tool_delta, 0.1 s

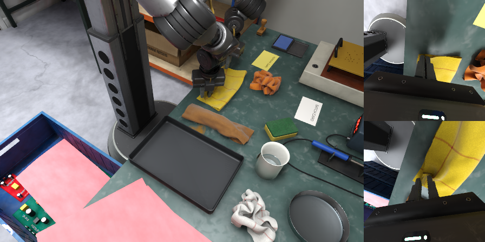R 92 714 685, -1 99 14, 100 0 9, 16. L 188 717 857, -1 100 0, 82 1 -57, 2. Base. Camera 741, 0 79 61, 100 0 0

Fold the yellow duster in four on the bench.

R499496499500500500528 L501497499500500500531 B500500500
